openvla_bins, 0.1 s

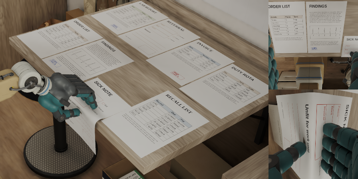R -188 53 1533, 50 34 79, 60 -80 -4, 32, tips 0 -28 179, 43 29 183, 14 29 183, -14 29 183, -43 29 183. L -195 -416 1613, -6 80 60, 62 50 -61, 156, tips 0 97 180, 43 -93 183, 14 -93 183, -14 -93 183, -43 -93 183. Camera 1728, 5 -80 -60

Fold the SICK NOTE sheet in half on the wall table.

128 128 127 128 128 128 45 128 129 128 128 127 128 128 128 128 128 128 128 128 127 128 128 128 128 128 128 128 255 128 128 128 128 128 128 128 128 128 128 128 128 128 128 128
